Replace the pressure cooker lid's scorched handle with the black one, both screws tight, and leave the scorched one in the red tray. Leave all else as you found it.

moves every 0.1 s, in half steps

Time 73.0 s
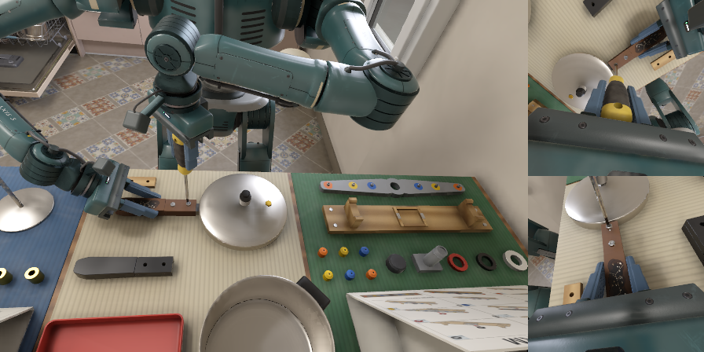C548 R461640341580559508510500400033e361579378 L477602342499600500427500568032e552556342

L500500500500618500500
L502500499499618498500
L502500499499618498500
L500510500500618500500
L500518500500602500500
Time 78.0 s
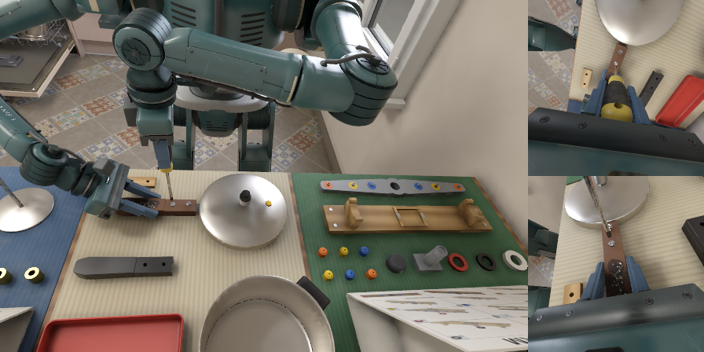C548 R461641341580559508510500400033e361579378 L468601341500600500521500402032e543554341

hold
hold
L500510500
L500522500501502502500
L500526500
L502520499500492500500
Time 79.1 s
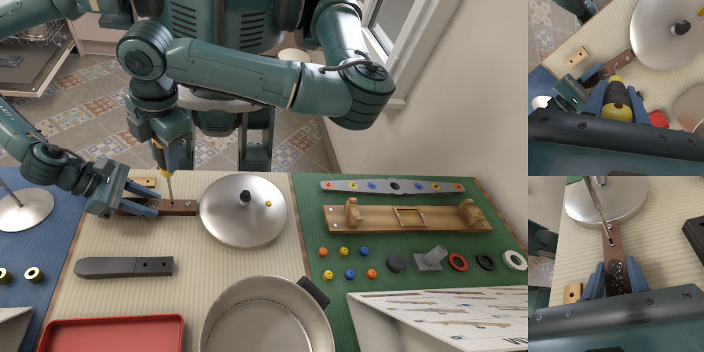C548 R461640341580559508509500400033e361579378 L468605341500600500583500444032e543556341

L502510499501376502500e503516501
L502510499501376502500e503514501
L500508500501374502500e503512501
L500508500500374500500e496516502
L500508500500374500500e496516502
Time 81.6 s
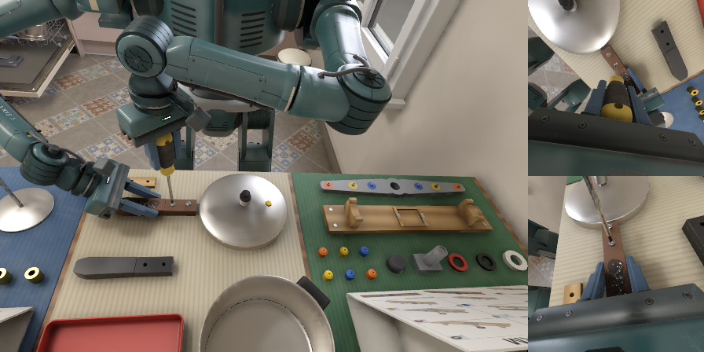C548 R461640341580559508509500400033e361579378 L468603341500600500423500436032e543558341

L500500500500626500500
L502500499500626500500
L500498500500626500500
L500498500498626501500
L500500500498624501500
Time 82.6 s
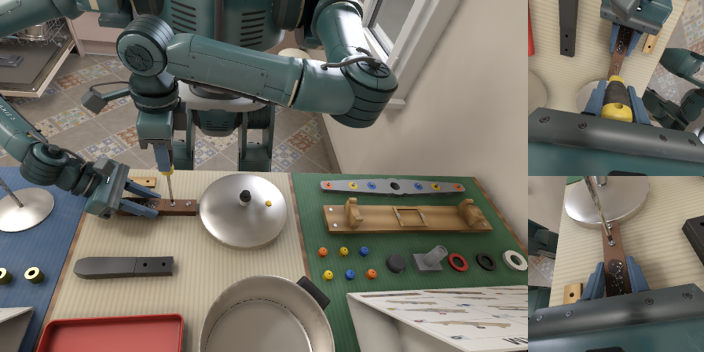C548 R461641341580559508509500400033e361579378 L468603341499600500498500600032e544555341

L500500500500626500500
L500500500500626500500
L499500498500626500500
L499500498500626500500
L500500500500626500500
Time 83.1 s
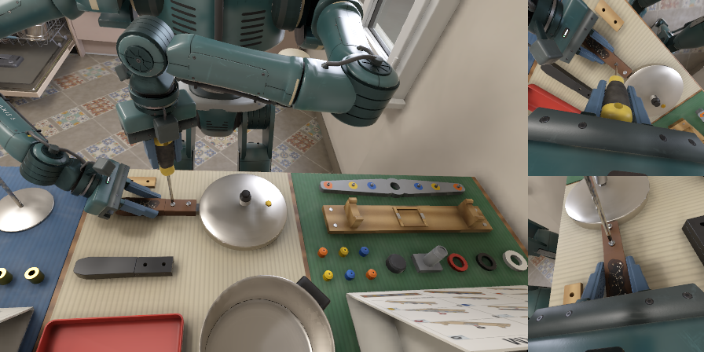C548 R461641341580559508509500400033e361579378 L468603341499600500589501545032e544554341

L500500500500626500500
L500510500498626501500
L500518500498608501500
L500516500500526500500
L500508500502436499500e498514501
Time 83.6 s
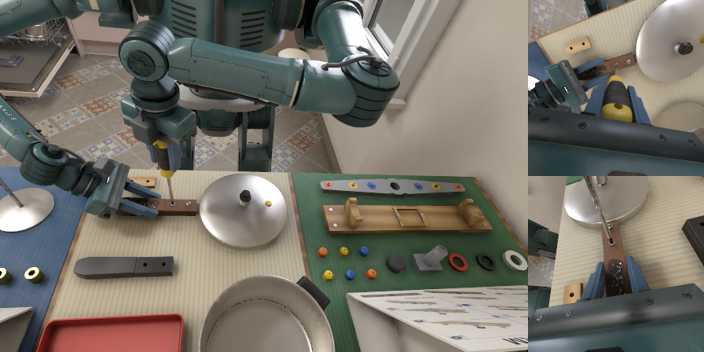C548 R461640341580559508509500400033e361579378 L468605341499600500592501462032e544555341

L500508500502384499500
L500508500502372499500
L500508500500372500500
L500508500500372500500
L500508500501372502500
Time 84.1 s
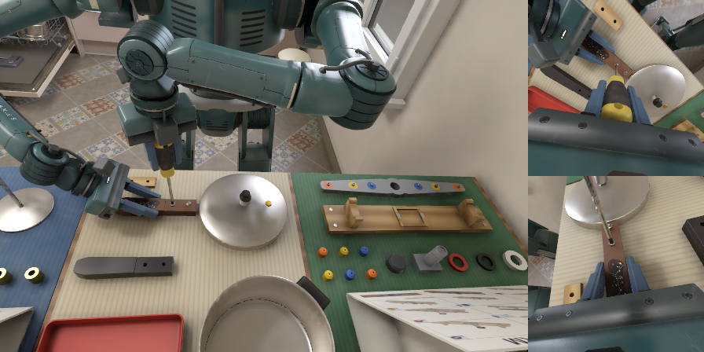C548 R461640341580559508509500400033e361579378 L468605341499600500578501562032e544556341

L500508500501372502500
L500508500501372502500
L500508500501370502500
L500508500501370502500
L500508500501372502500
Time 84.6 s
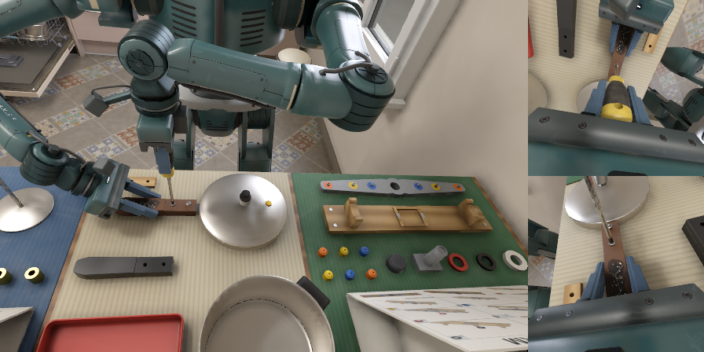C548 R461640341580559508509500400033e361579378 L469605341500600500488500599032e544557341

L498508501501372502500
L498508501501372502500
L498508501501370502500
L499508498501372502500
L499508498501372502500
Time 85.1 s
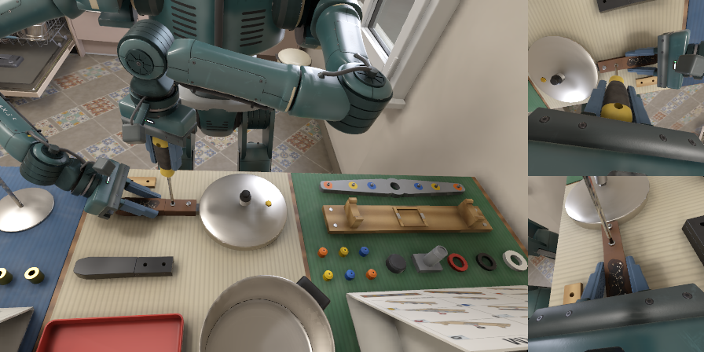C548 R461640341580559508509500400033e361579378 L469605341500600500405500532032e543559341

L499508498500372500500
L498508501500372500500e496522502
L499508498500370500500e501522502
L499508498501370502500
L499508498501380502500
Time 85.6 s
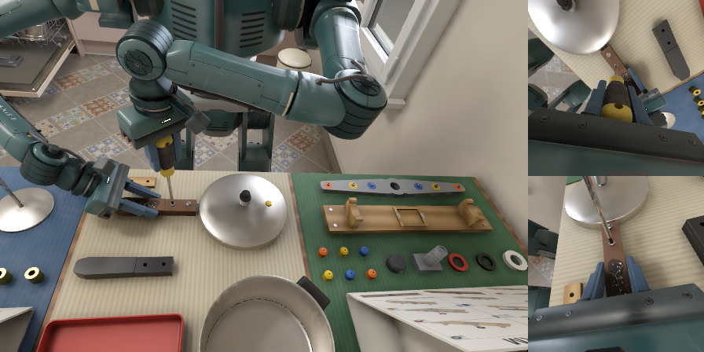C548 R461640341580559508509500400033e361579378 L468605341500600500438500422032e543562342

L500508500500422500500
L500508500500466500500
hold
hold
L500498500500548500500
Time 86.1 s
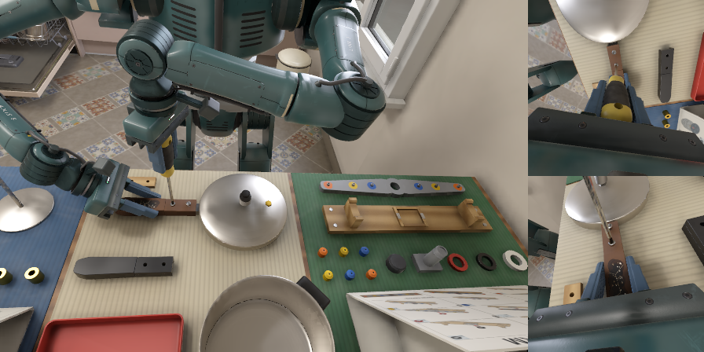C548 R461640341580559508509500400033e361579378 L468605341500600500468500405032e543562342

L500488500500598500500
L499486498500624500500
L500492500500626500500
L502500499498626501500
L502500499498626501500
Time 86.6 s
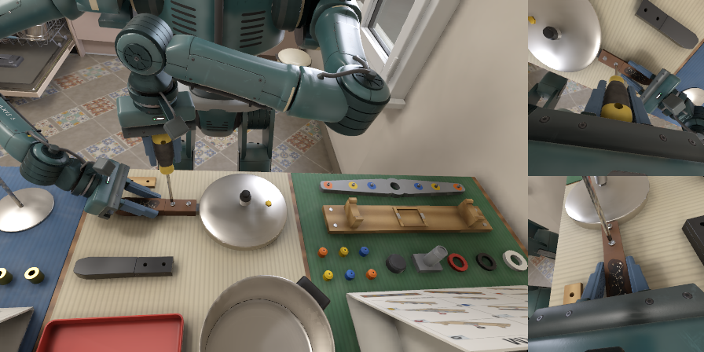C548 R461641341580559508509500400033e361579378 L468603341499600500403499476032e543559341

L500500500500626500500
L500500500500626500500
L500500500500626500500
L500500500498624501500
L500500500498624501500
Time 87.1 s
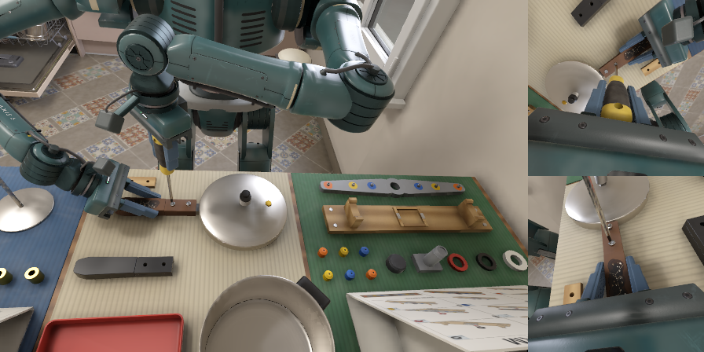C548 R461641341580559508509500400033e361579378 L468603341499600500436499577031e544557341

L499500498499626498500
L499498498499626498500
L500498500500626500500e500502500
L500500500500626500500
L500500500500626500500
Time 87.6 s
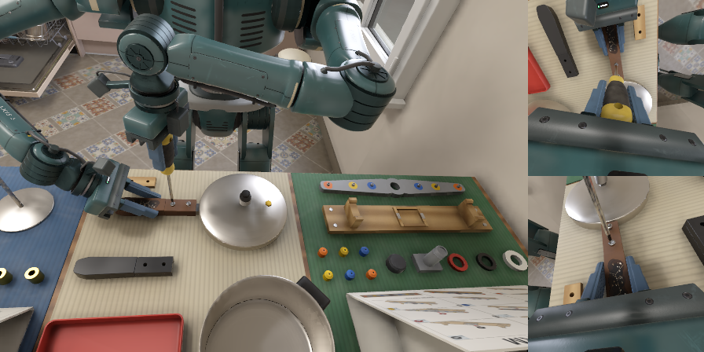C548 R461641341580559508509500400033e361579379 L469603341499600500542500591031e544557341

L500500500500626500500
L500500500500626500500
L500500500500626500500
L499502498500626500500
L499510498500626500500
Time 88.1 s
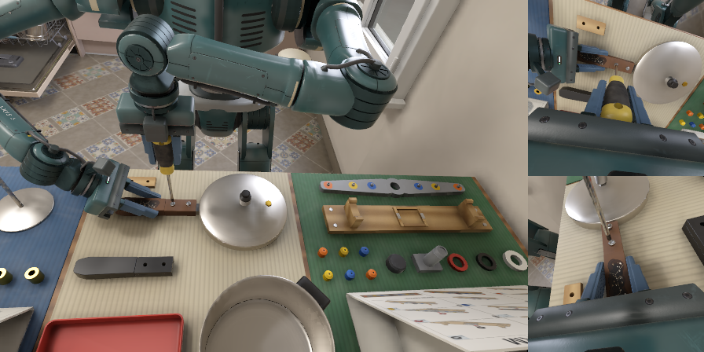C548 R461641341580559508509500400033e361579379 L468603341499600501600501501031e544556341

L500518500499608498500
L500516500499526498500
L500508500500436500500
L500508500501384502500
L500508500501374502500e503516501
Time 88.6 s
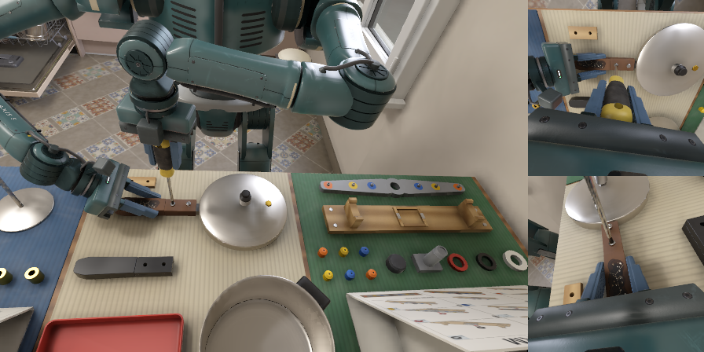C548 R461641341580559508509500400033e361579378 L468605341499600500600501500031e544556341

L500508500500372500500
L500508500500372500500
L500508500501370502500
L502508499501370502500
L500508500501372502500
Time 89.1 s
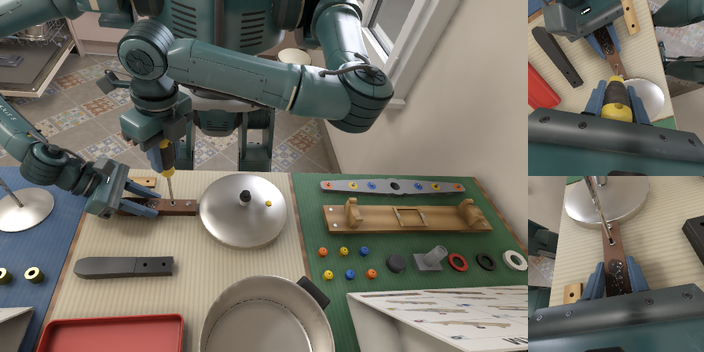C548 R461640341580559508509500400033e361579378 L468605341499600500543501590031e544558341

L500508500501372502500
L500508500501372502500
L500508500501370502500
L500508500500370500500e496518502
L500508500500372500500
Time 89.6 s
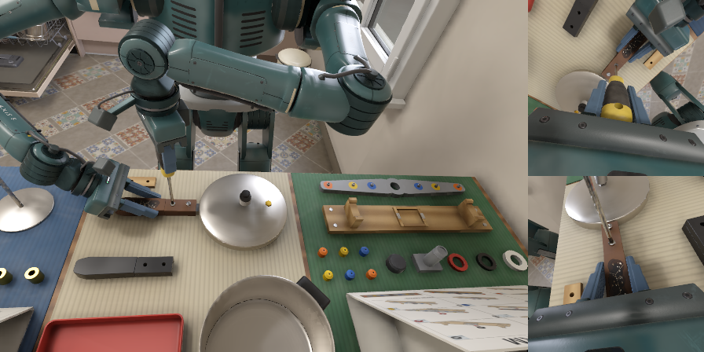C548 R461641341580559508509500400033e361579378 L469605341499600500446500584031e543560342

L500508500501372502500
L500508500501372502500
L499508498501370502500e502494499
L499508498500370500500e504484498
L499508498501372502500
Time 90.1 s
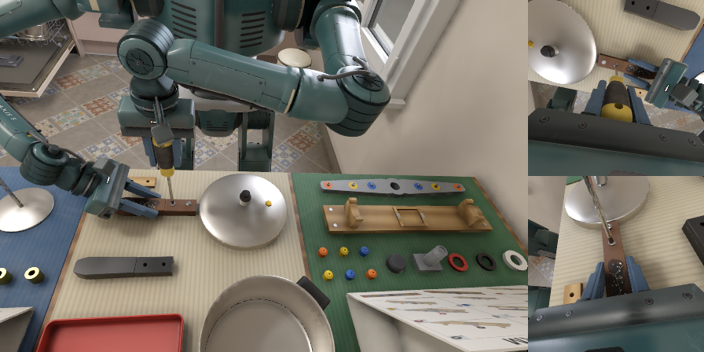C548 R461641341580559508509500400033e361579378 L468604341500600500401500488031e543559341

L500508500500372500500
L500508500500370500500
L499506498500388500500
L499496498500472500500
L500488500500562500500
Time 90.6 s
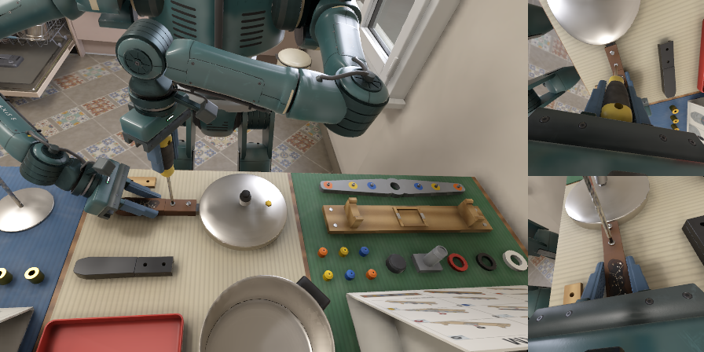C548 R461641341580559508509500400033e361579378 L468604341500600500457500410031e543560342

L500486500500612500500
L500494500500624500500
L500500500500626500500
L502500499500626500500
L502498499500626500500
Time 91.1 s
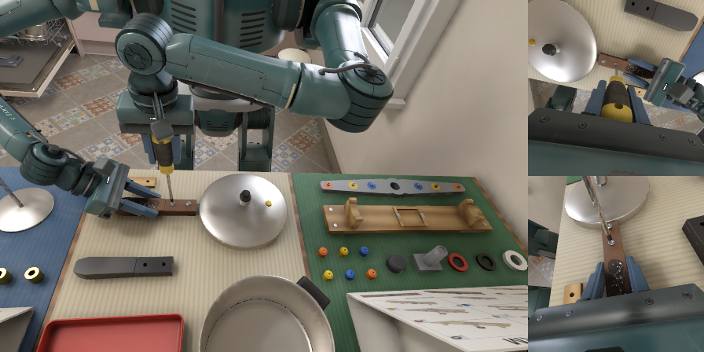C548 R461641341580559508509500400033e361579378 L468603341500600500400500498031e543557341

L500500500500626500500
L499500498500624500500
L499500498500624500500
L500500500498626501500
L500500500498626501500
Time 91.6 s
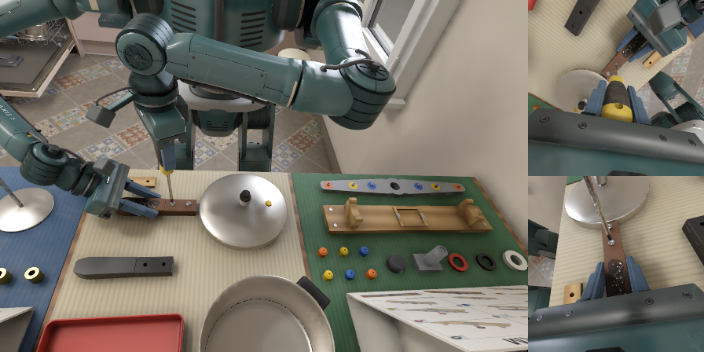C548 R461641341580559508509500400033e361579378 L468603341499600500455500589031e544556341

L500500500500626500500
L500500500500626500500
L500500500500626500500
L500500500499626498500
L500500500499626498500e500504500
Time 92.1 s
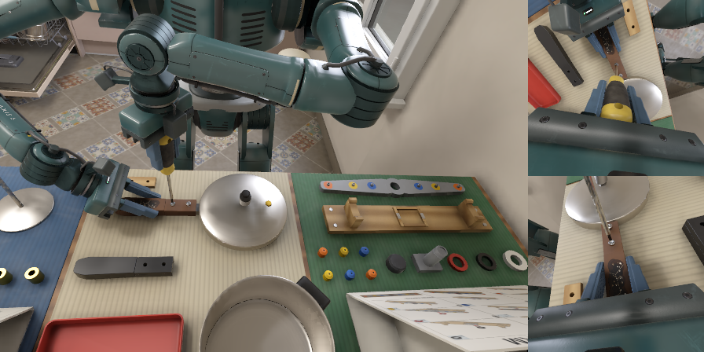C548 R461641341580559508509500400033e361579378 L468603341499600500551501586031e544555341

L500500500500626500500
L500500500500626500500
L499500498500626500500
L500510500499626498500
L500518500499618498500
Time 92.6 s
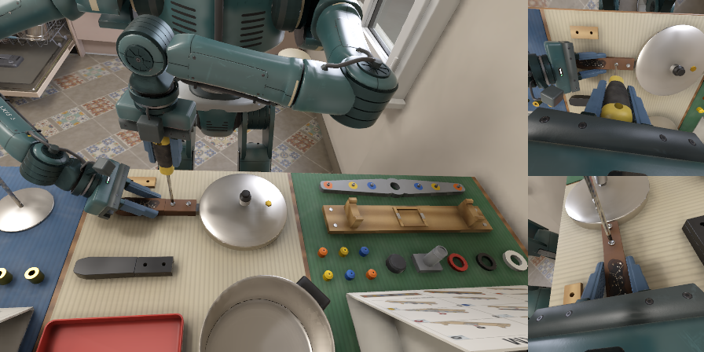C548 R461641341580559508509500400033e361579379 L468603341499600500598501480031e544555341

L500516500500576500500
L500508500500530500500
hold
hold
L499508498500450500500
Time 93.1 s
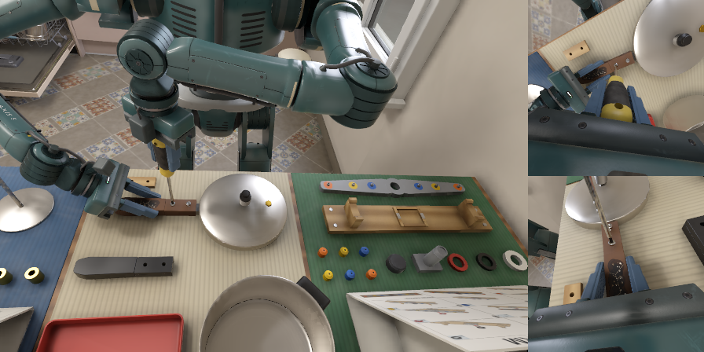C548 R461641341580559508509500400033e361579378 L468604341499600500585500448031e544556341

L499508498501400502500
L499508498501374502500
L500508500501372502500
L500508500501370502500
L500508500501370502500e503516501
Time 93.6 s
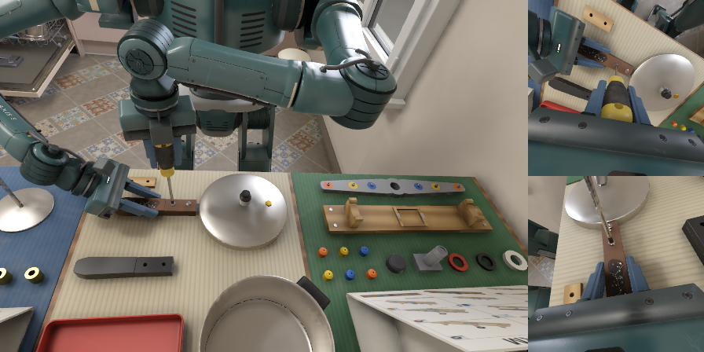C548 R461641341580559508509500400033e361579378 L468604341499600500594501533031e544556341

L500508500501372502500
L500508500500372500500
L500508500500372500500
L499508498501372502500
L499508498501372502500
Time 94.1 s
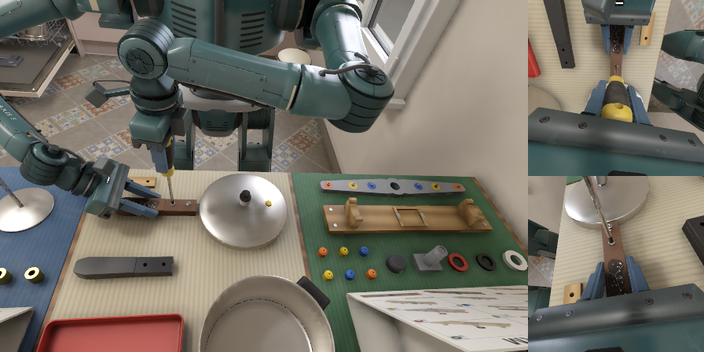C548 R461641341580559508509500400033e361579378 L468604341499600500500500600031e544558341

L500508500501370502500
L500508500500370500500
L500508500500372500500
L500508500500372500500e496518502
L500508500501372502500
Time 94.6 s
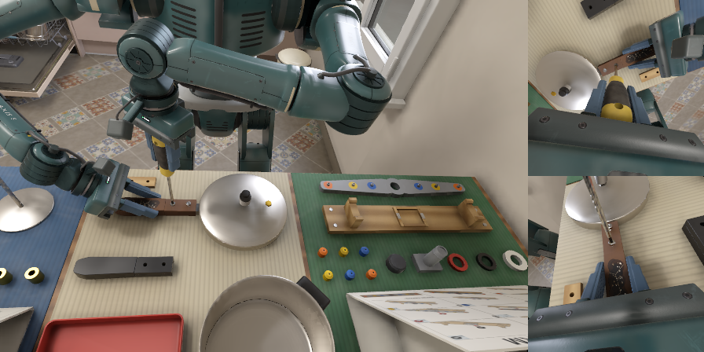C548 R461641341580559508509500400033e361579378 L468604341500600499410500543031e543560341

L500508500501370502500
L499508498501372502500
L499508498503372501500e500500500
L499508498501370502500e504484498
L500508500500370500500
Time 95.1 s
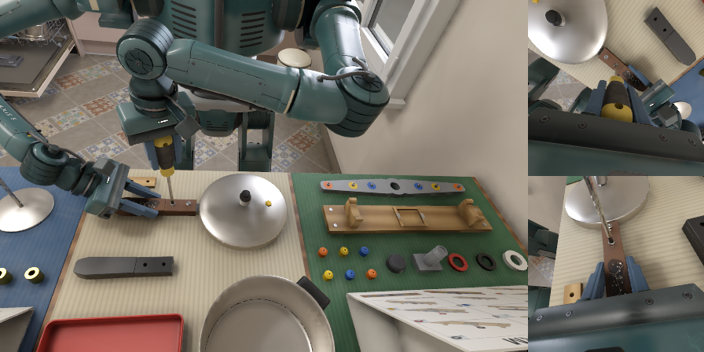C548 R461641341580559508509500400033e361579378 L468604341500600500415500447031e543559341

L500506500500388500500
L500496500500472500500
L500488500500562500500
L500486500500612500500
L500492500500624500500
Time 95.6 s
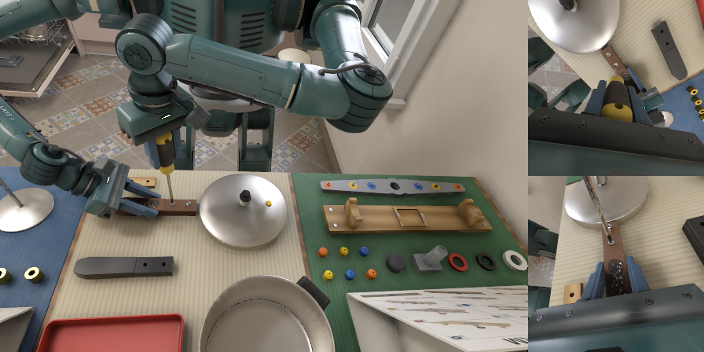C548 R461641341580559508509500400033e361579379 L468603341500600500431500428031e543557341

L501500497500626500500
L501502497500626500500
L500500500500626500500
L500498500500626500500
L500500500500626500500
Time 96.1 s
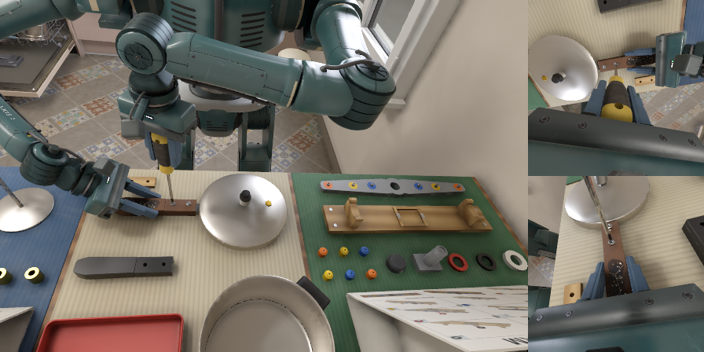C548 R461641341580559508509500400033e361579379 L468602341499600500409500542031e543556341

L500500500500624500500
L500500500498624501500
L500500500498626501500
L500500500500626500500
L500500500500626500500
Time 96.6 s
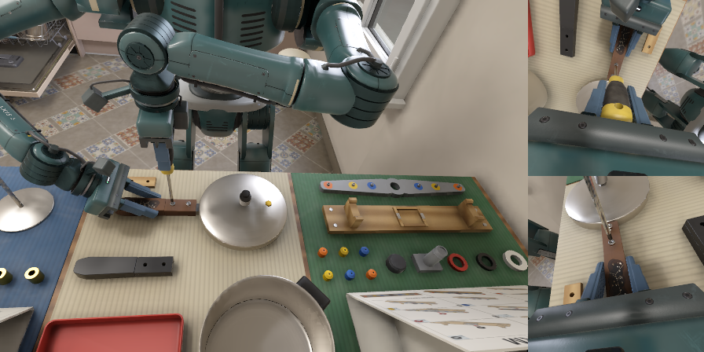C548 R461641341580559508509500400033e361579379 L468603341499600500498500600031e544555341

L499500498500626500500
L499500498499626498500
L500500500499626498500
L500500500500626500500
L500500500500626500500
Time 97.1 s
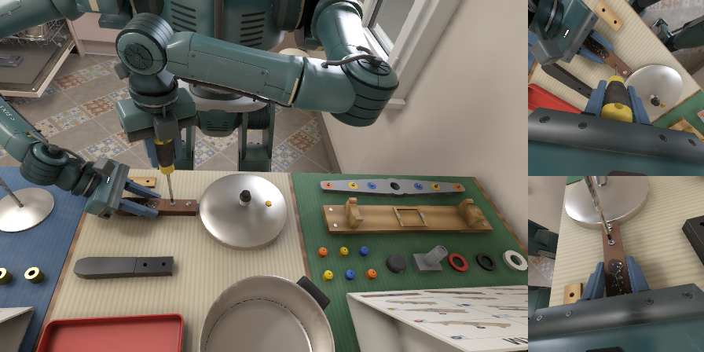C548 R461641341580559508509500400033e361579379 L468603341499600500589501545031e544555341

L500500500500626500500
L500510500500626500500
L500518500500610500500
L500516500500526500500
L500508500500436500500
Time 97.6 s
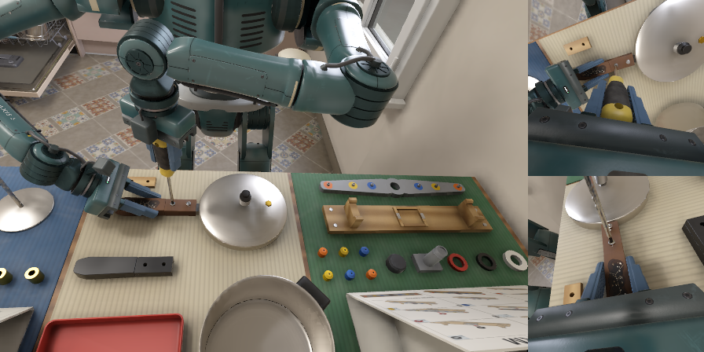C548 R461640341580559508509500400033e361579379 L468604341499600500592501462031e544555341

L499508498500384500500e498514501
L499508498500372500500
L500508500500372500500
L500508500500372500500
L502506499501372502500
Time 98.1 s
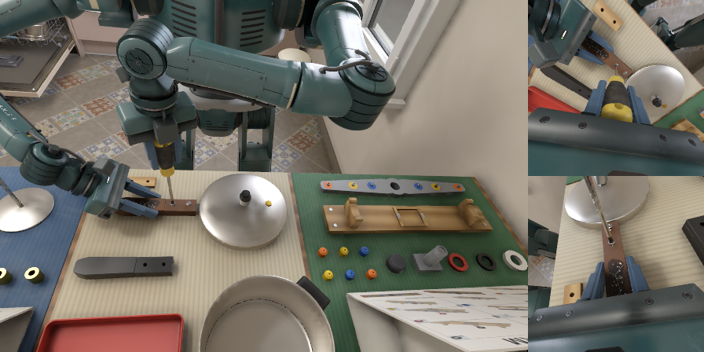C548 R461641341580559508509500400033e361579378 L468604341499600500578500562031e543557341

L502506499501370502500
L500508500500372500500
L500508500500372500500
L500508500500372500500
L500508500500372500500
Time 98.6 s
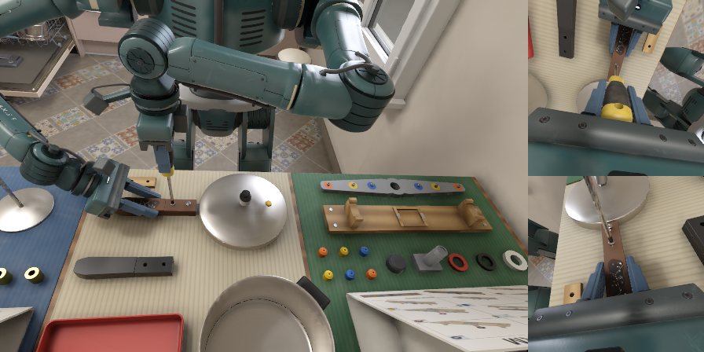C548 R461640341580559508509500400033e361579378 L468604341499600500478500598031e544558341

L500506500500370500500
L500506500500370500500
L500508500501372502500
L500508500501372502500
L500508500501372502500
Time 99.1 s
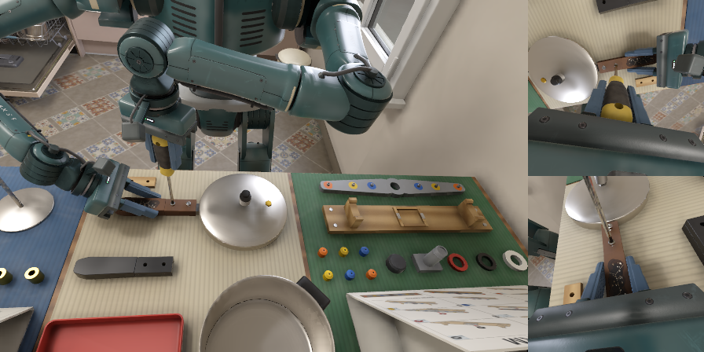C548 R461640341580559508509500400033e361579378 L468604341499600499402500522031e543559341

L499508498503372501500
L499506498503372501500e496520502
L500506500500370500500
L498506501500370500500
L500508500501380502500
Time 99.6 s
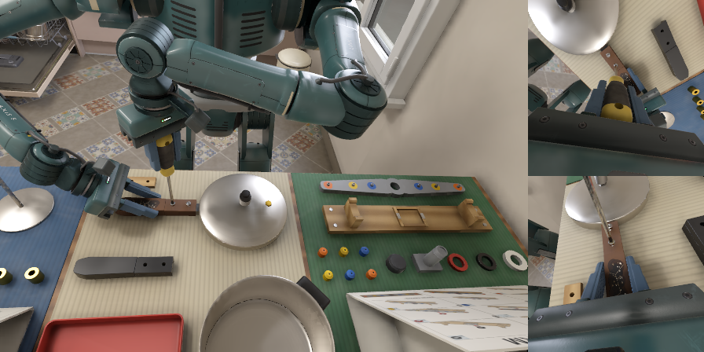C548 R461640341580559508509500400033e361579378 L468604341500600500438500421031e543562342

L500508500501422502500
L500508500501466502500
hold
hold
L500496500500546500500
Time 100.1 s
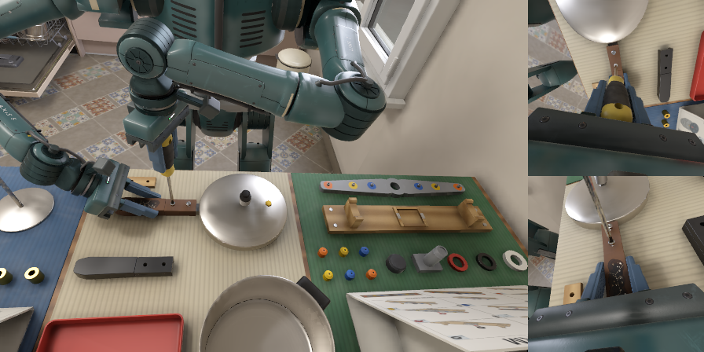C548 R461641341580559508509500400033e361579378 L468604341500600500468500405031e543562342

L500488500500592500500e503464497
L500486500500614500500e503458497
L500492500500616500500
L500498500500618500500
L499500498500618500500
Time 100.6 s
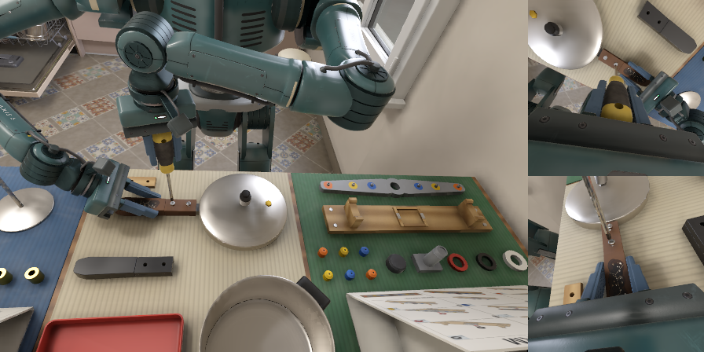C548 R461641341580559508509500400033e361579378 L468602341499600500405499470031e543556341

L499500498500618500500
L500500500500618500500
L500500500498618501500
L500500500498618501500
L500500500500618500500
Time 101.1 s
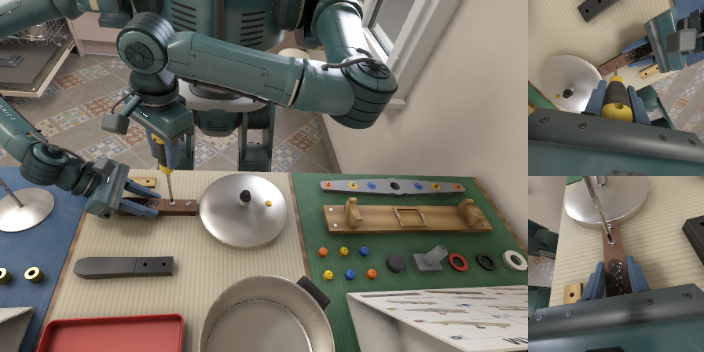C548 R461641341580559508509500400033e361579378 L468602341499600500426499568031e544555341

L500500500499618498500
L500500500499618498500
L500502500500618500500
L500510500500618500500
L501518497500602500500
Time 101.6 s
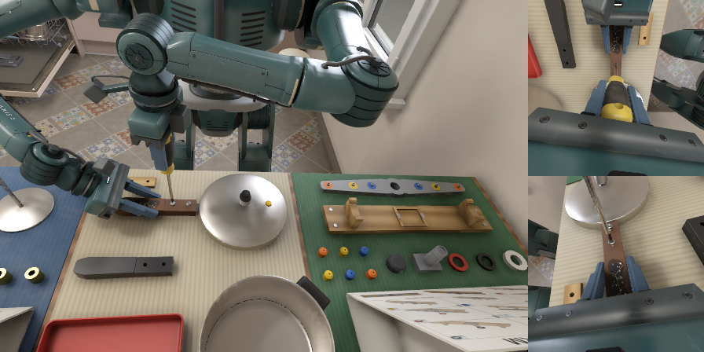C548 R461641341580559508509500400033e361579378 L468603341499600500512500599031e544555341

L500514500500524500500
L500506500500440500500
L500508500500392500500
L500508500500382500500e498516501
L500508500500380500500e498518501
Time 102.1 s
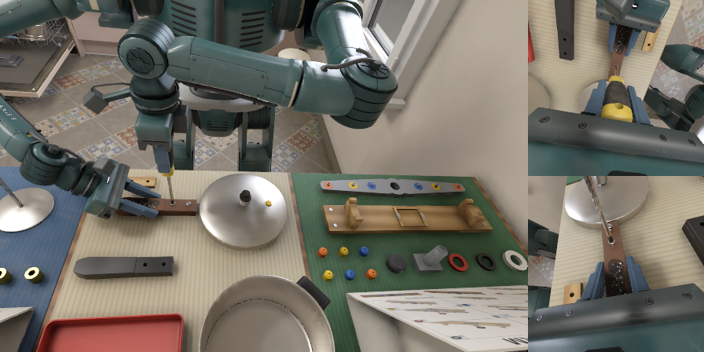C548 R461640341580559508509500400033e361579378 L468604341499600500493500600031e544556341

L500508500500380500500e498514501
L500508500501380502500e500506500
L500508500501378502500e500504500
L500508500503378501500e498510501
L500508500502378499500
